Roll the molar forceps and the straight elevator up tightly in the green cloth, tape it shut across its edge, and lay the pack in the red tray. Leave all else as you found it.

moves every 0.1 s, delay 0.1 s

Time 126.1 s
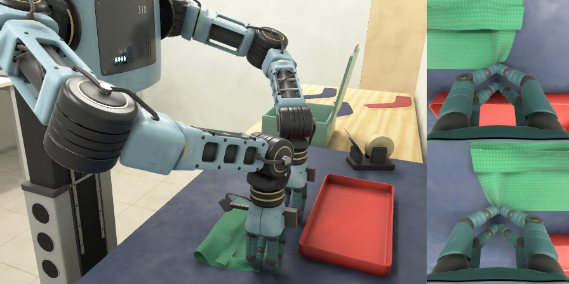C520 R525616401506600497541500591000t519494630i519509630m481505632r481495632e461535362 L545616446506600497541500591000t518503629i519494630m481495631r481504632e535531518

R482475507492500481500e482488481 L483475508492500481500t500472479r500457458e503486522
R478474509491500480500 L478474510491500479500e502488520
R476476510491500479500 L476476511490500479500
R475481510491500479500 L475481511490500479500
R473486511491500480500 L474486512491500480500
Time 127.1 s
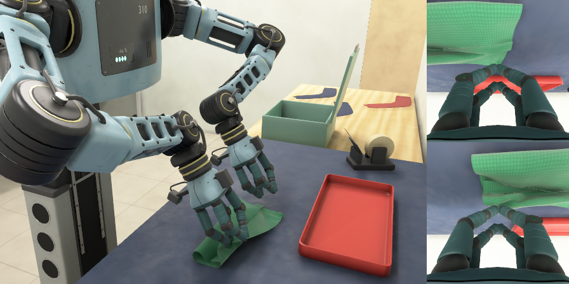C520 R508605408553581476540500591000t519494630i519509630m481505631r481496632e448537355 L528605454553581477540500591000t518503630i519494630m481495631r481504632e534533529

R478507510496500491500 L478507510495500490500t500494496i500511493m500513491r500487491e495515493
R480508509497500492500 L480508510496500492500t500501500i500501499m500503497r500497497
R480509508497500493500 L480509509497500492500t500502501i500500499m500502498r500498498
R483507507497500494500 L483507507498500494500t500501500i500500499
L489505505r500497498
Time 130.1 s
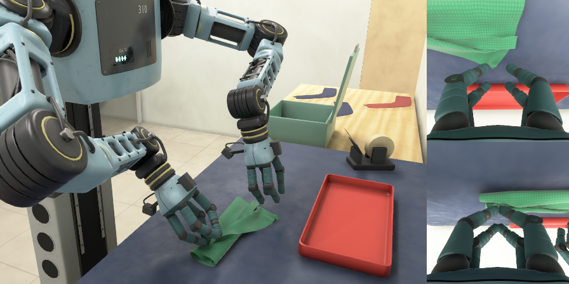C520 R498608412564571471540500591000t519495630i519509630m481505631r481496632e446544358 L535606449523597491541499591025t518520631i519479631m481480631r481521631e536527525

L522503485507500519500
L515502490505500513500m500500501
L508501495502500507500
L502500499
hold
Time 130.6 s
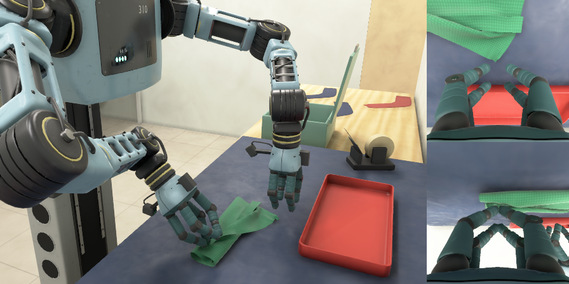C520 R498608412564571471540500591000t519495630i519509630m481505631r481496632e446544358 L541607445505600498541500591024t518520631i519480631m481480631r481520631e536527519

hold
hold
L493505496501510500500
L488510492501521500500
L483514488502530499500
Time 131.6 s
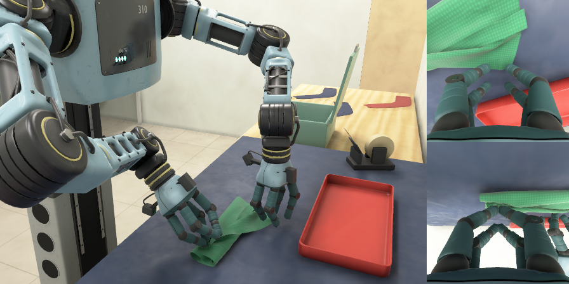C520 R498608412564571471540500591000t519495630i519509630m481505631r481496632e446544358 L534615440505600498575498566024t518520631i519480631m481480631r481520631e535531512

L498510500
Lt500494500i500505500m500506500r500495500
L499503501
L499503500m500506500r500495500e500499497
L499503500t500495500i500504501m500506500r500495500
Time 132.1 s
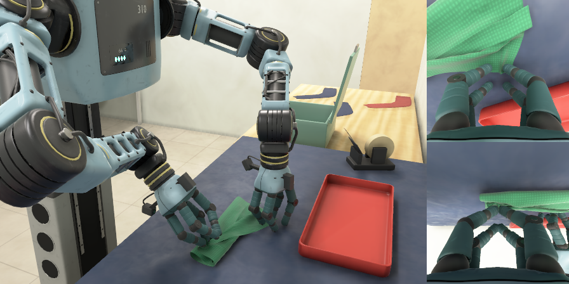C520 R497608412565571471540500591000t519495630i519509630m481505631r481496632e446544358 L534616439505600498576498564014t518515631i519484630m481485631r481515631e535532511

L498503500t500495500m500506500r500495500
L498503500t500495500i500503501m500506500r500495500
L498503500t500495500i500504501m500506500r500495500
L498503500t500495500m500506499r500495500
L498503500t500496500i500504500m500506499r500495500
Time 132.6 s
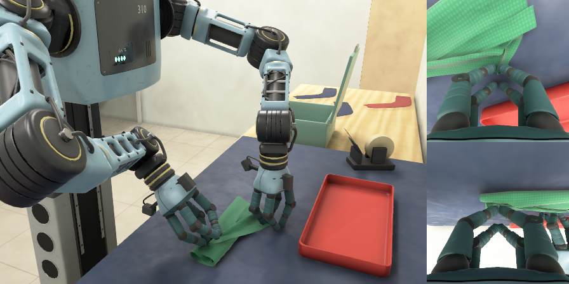C520 R498608412565571471540500591000t519495630i519509630m481505631r481496632e446544358 L533616439505600498576498564001t518507631i519490631m481493631r481509631e535531510

Lt500496501i500504501m500506500r500495500
Lt500497500i500499500r500494499
Lt501500500m500506499r500493499
Lt500493497i500510496m500511495r500489495
Lt500481490i500528485m500529481r500471482
Lt500471480i500541469m500542463r500459464
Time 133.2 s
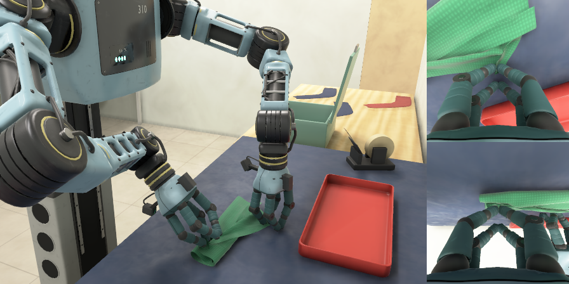C520 R498608412565571471540500591000t519495630i519509630m481505631r481496632e446544358 L533616438505600498576498564000t518505631i519490631m481496632r481506632e535531510

Lt500468476i500545462m500544457r500456458
hold
L499503501r500457459
L499502502499499498500
L501496505497496494500
L502488510494493488500
L501482514491490484500
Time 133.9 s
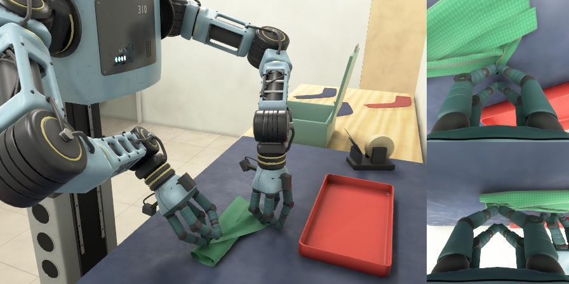C520 R498608412564571472540500591000t519495630i519509630m481505631r481496632e446544358 L533615439510599496574496567000t518504631i519491631m481496632r481505631e535530512

L499479516489489482500
L496480518488488482500
L493482518488487483500
L490485518487487483500
L486489519487487484500e498505516
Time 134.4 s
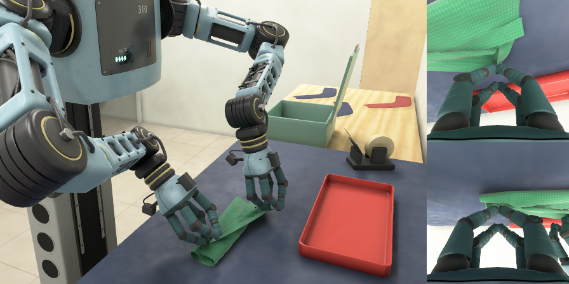C520 R498608412565571472540500592000t519495630i519509630m481505631r481496632e446544358 L533608446535592484560491579000t518504631i519491631m481496632r481505631e536529522

L483493519487488484500
L479496519487489485500
L478499518487490486500
L479501516489492488500
L480504514490494490500
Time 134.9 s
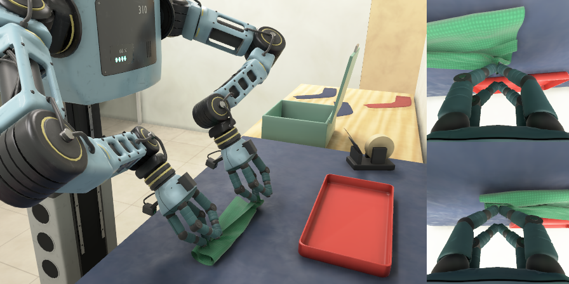C520 R498608412565571472540500591000t519495630i519509630m481505631r481496632e446545358 L526606453555580475546495589000t518504631i519491631m481496632r481505631e534534526

L481506512492495492500
L482507511493496493500
L483506510494497494500
L488504508496498495500
L493502505
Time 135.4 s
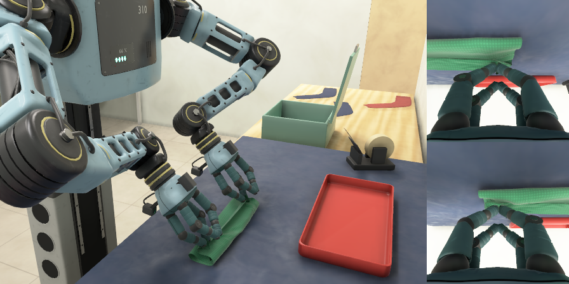C520 R498608412565571472540500591000t519495630i519509630m481505631r481496632e446545358 L519608457564571471541500591000t518504631i519491631m481496632r481505631e531541526

hold
hold
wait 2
R499499499t500529479i500459465m500458460 L499499502t500470477i500543463m500543458r500458460
R498499499t500521486i500467477m500467473r500533473e502496499 L499499504t500478485i500535475m500534472r500466473
R498498498t500505496i500487493m500489491r500511491 L498499505t500496496i500514493m500511491r500489492
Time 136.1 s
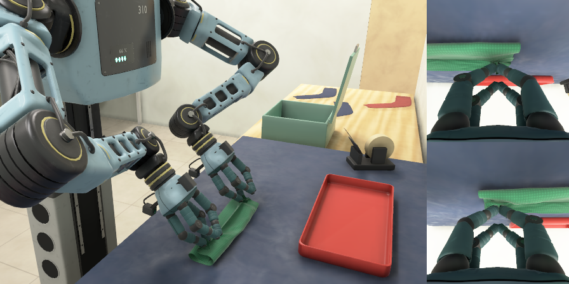C520 R498608412565571472540500591000t519495630i519509630m481505631r481496632e446544358 L519608457565570471541500591000t518504631i519491631m481496632r481505631e531542526

R497498499t500492501i500504501m500508499r500492499 L498499505t500509500i500496500m500491499r500507499
R497498498t500490501i500506501m500510500r500490500 L498498506t501511501i500493501m500489500r500509500
R497498498500500501500t499489502i500507501 L499497506501499501500t501511502i500493501
R497495499503500506500t500495501i500505501 L499494504503500506500t500505501i500495501
R497492499505500513500t500494500i500507500m500507500r500492500 L499492503506500513500t500501500
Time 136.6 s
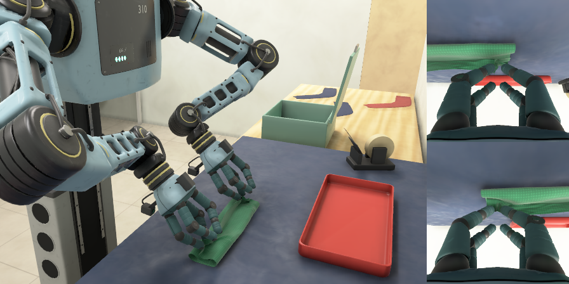C520 R497608411564571472540500592014t519484631i519515631m481514631r481487631e446543357 L518608460565571471540500591014t519516631i519486631m481486631r481513631e531541528

R499488498508500519500t500484500i500517500m500518500r500482500 L501489503508500519500e508477512
R502487496510500523500t500482500i500519500m500520500r500480500 L503487502510500523500r500501500
R507485493512500526500r500485500 L510485501512500526500
R512484490513500529500m500508500 L516484499513500529500t500505500i500494500m500494500r500506500
R516484490513500529500 L522483500512501529500r500506500
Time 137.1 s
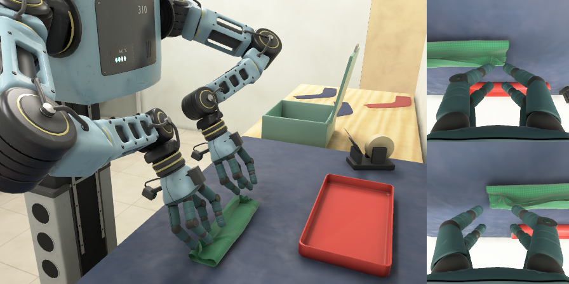C520 R497604409541589481540501591051t519466631i519533631m481533631r481467631e445534352 L520604461543589482541499591015t519516631i519485631m481485631r481515631e534531533

R520486496512500526500 L525482503511503525500
R523493511509500518500e528491511 L531481514508509514500t500502500
R527500528e538501521 L537480526506516502500
R530507541 L544479538504523492500
R532510548500500500500 L547478546504526488500
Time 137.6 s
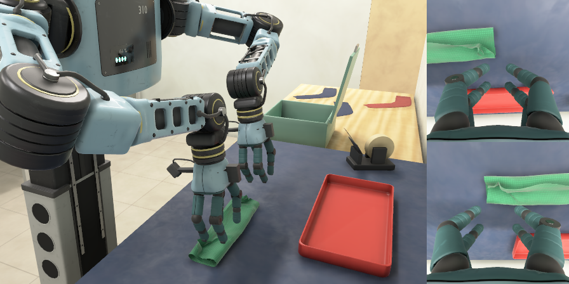C520 R506601412515599493540500592053t519465631i519535631m481535631r481465631e457531357 L531597465520598492551497586026t519521631i519479631m481479632r481521631e533520544

R532511551 L549478549503528486500
R531513550 L550478549504529485500
R526516544 L550478548504529484500
R519518536500500498500 L550478548504529484500
R506519525 L550478548503529484500
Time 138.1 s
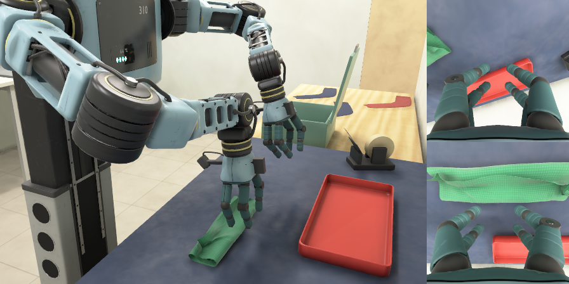C520 R519606431514599493540501592054t519465631i519535631m481535631r481465631e471537373 L552588484534593485578481560026t519521631i519479631m481479632r481521631e519514566

R494517516 L550478549503529484500
R485512510 L550480549502529484500
R480507509 L550483549501529485500
R478503508e498502499 L551487550499529485500
R478499508t500505500i500495500m500495500r500505500 L551491550496529486500
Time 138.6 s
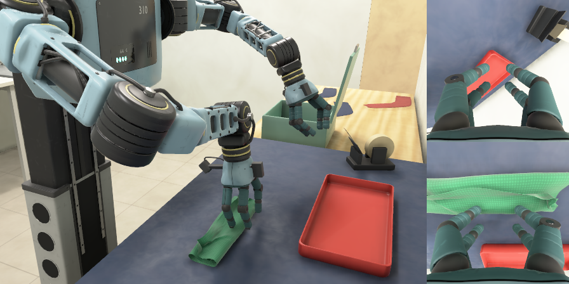C520 R516612438516598493540500592054t519465631i519535631m481535631r481465631e471540376 L573581503543585471590463525026t519521631i519479631m481479632r481521631e504513579

R480489505501500502500 L547494545495525487500
R482479499502500504500t500505500i500495500m500495500r500505500 L539495537495520488500
R481474481503500506500t500505500i500495500m500495500r500505500 L525496524497513491500
R478475462503500508500t500505500i500495500m500495500r500505500
R474477445504500509500t500505500i500495500m500495500r500505500
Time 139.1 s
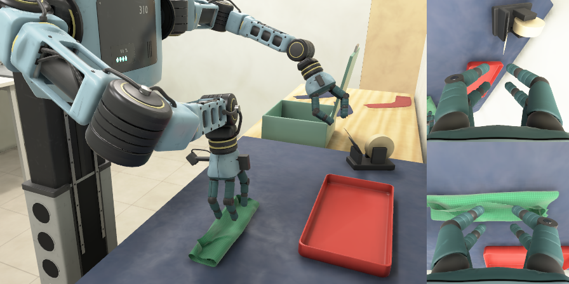C520 R509606437512599495540500592041t519472631i519529631m481529631r481471631e468537370 L590579519544577453587451501026t519521631i519479631m481479632r481521631e501513580

R471479439504500509500t500505500i500495500m500495500r500505500
R474481443503500508500t500505500i500495500m500495500r500505500
R478485453502500507500t500505500i500495500m500495500r500505500e465481469
R485490470t500505500i500495500m500495500r500505500
Rt500505500i500495500m500495500r500505500
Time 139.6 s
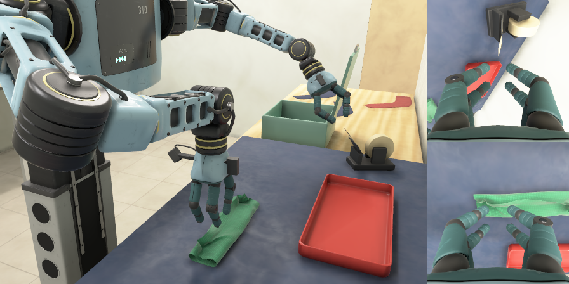C520 R499599416502600500540499592026t519480631i519522631m481522631r481478631e453530354 L590578519544576453586450500026t519521631i519479631m481479632r481521631e501513580

R496498494t500505500i500495500m500495500r500505500
Rt500505500i500495500m500495500r500505500
Rt500505500i500495500m500495500r500505500
Rt500505500i500495500m500495500r500505500
Ri500495500m500495500r500505500
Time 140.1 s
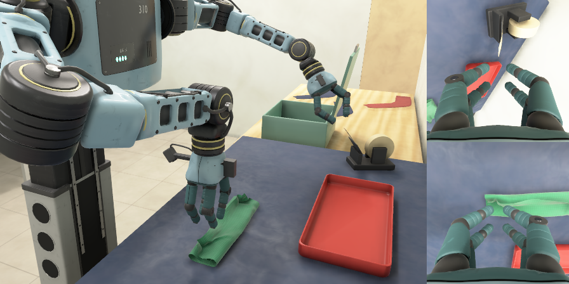C520 R497598413500600500540500592011t519487631i519515631m481515631r481485631e452529353 L590579519544576453587450500026t519521631i519479631m481479632r481521631e501513580

Rt500501500i500499500m500498500r500502500
R498500498t500512494i500482491m500481491r500519491 L498498499
Rt500501500i500499500m500498500r500502500
Rt500507497i500488495m500488495r500512495
Rt500496502i500503503m500504502r500496502
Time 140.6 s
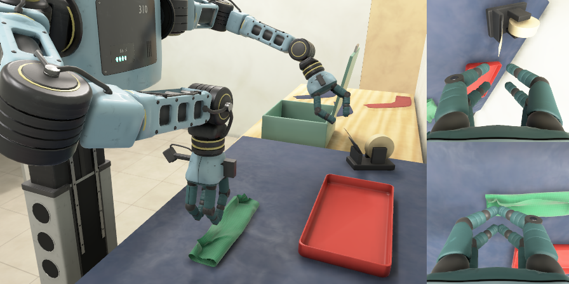C520 R497598413500600500540500592000t519493630i519507629m481507630r481493630e451529353 L590578519544576453586450500026t519521631i519479631m481479632r481521631e501512580

Ri500503502
hold
hold
L503508499
L508517500
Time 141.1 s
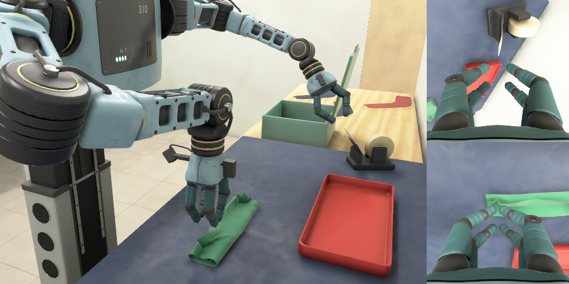C520 R497598413500600500540500592003t519490631i519510631m481510631r481490631e451529353 L590578519544576453586450500026t519521631i519479631m481479632r481521631e502513580

L512522500
L514521500
L513519499
L512516500
L508511500
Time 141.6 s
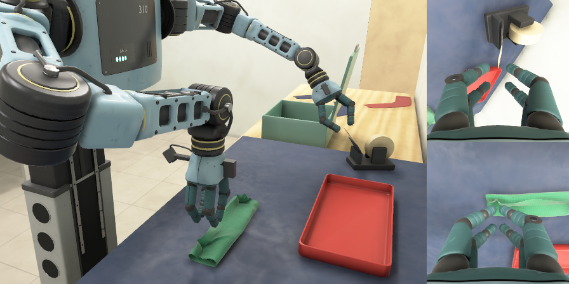C520 R497598413500600500540500592003t519490631i519510631m481510631r481490631e451529353 L595587519544576452587450500026t519521631i519479631m481479632r481521631e508514576

hold
hold
hold
hold
Lt500495500i500505500m500506500r500495500
hold
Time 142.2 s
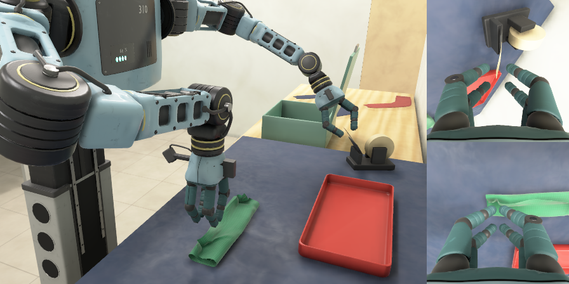C520 R497598413500600500540500592003t519490631i519510631m481510631r481490631e451529353 L597589519544576453587450500025t519520631i519480631m481480632r481520631e510514575

Lt500495500i500505500m500506500r500495500
Lt500495500i500505500m500506500r500495500
Lt500495500i500505500m500506500r500495500
Lt500495500i500505500m500506500r500495500
Lt500494500i500505500m500506500r500495500
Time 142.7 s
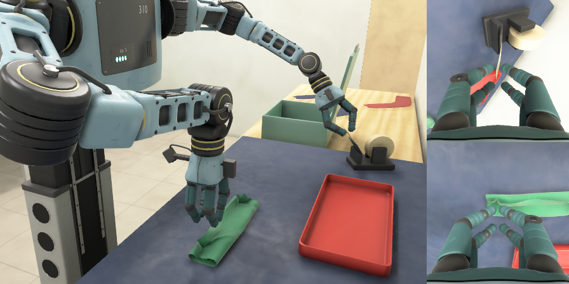C520 R497598413500600500540500592003t519490631i519510631m481510631r481490631e451529353 L597589519544576453586450500009t519512631i519487631m481489632r481512631e510514575

Lt500495500i500505500m500506500r500495500
Lt500494500i500505500m500505500r500495500
Li500505500r500495500
Lt500494500i500505500m500506500r500494500
Lt500494499i500507499m500506499r500494499
L503496499i500508499r500493499
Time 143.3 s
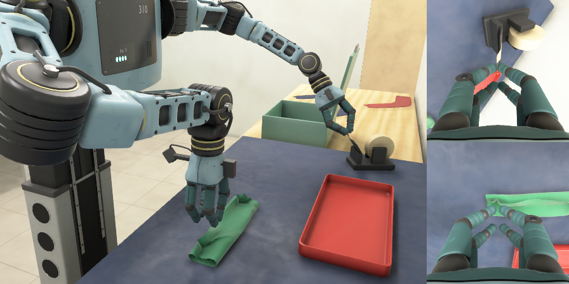C520 R497598413500600500540500592003t519490631i519510631m481510631r481490631e451529353 L597589519544576453586450500000t519506633i519491633m481494633r481507632e510514575

Re500500500 L510492499t500484492i500523489m500522488r500479489e505506496
L515486499t500472482i500538472m500538471r500463472e506509494
L516481500t500464472i500547455m500547454r500454456e505508495
L511473500m500546455
L506462499i500546456
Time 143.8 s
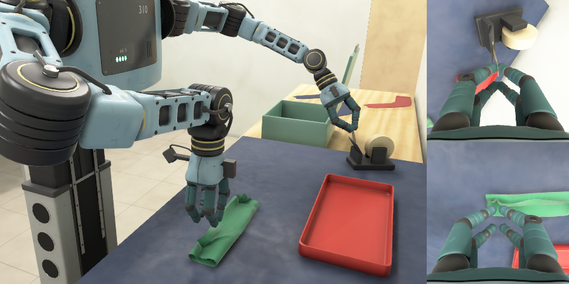C520 R497598413500600500540500592003t519490631i519510631m481510631r481490631e451529353 L602585519544576453587450500000t518505633i519493633m481496632r481505632e511516574

L492462492500501499500
L474470480500503499500
L459484468500505498500
L448494459500507498500i500546457
L443501455500507497500
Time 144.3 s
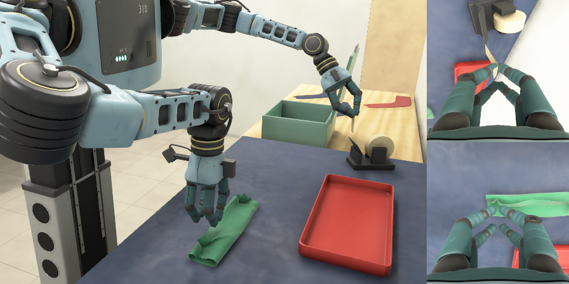C520 R497598413500600500540500592003t519490631i519510631m481510631r481490631e451529353 L595574512544576452586449497000t519506633i519493632m481496632r481505632e506513577

L441504454500507497500
L440507454499507497500
L440510454499508498500
L440513454498508498500
L440515454499508498500
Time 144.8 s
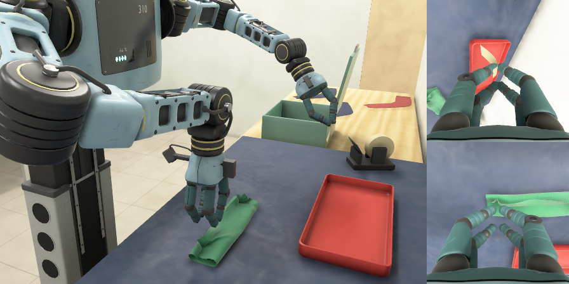C520 R497598413500600500540500592003t519490631i519510631m481510631r481490631e452529353 L572576495542574448583445489000t519506633i519493632m481496632r481505632e502512579

L440516454499508498500
L441517455499508497500
L442517455498508497500
L442518456498507497500
L442518455498507497500e525526479
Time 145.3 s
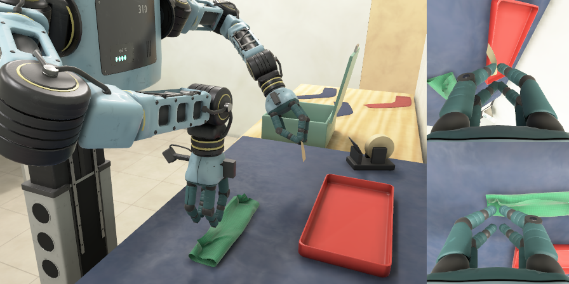C520 R497598413500600500540500592003t519490631i519510631m481510631r481490631e452529353 L549583477539572442579442481000t519506633i519493632m481496632r481505632e508517576

L442517455499507497500
L442516455499507497500
L442517456499507497500
L442517456499507497500
L442517456499507497500
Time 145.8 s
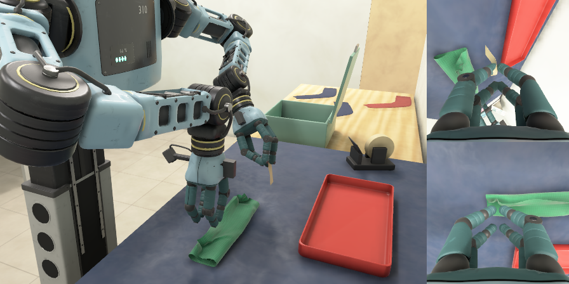C520 R497598413500600500540500592003t519490631i519510631m481510631r481490631e452529353 L528590460536570438575439476000t519506633i519493632m481496632r481505632e516528567

L447516458499507497500t500465473
L451515462499506498500
L462511472499505498500
L476506483
hold
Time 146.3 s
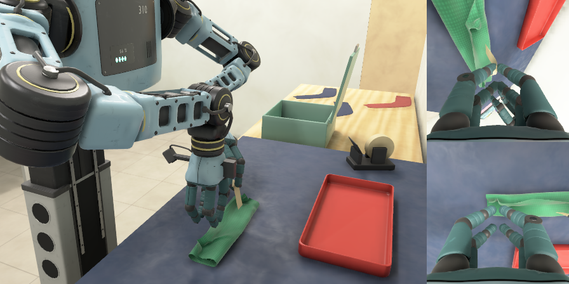C520 R497598413500600500540500592003t519490631i519510631m481510631r481490631e452529353 L507597443533568434570436470000t518505632i519492633m481496632r481505632e520548547

hold
hold
hold
hold
hold
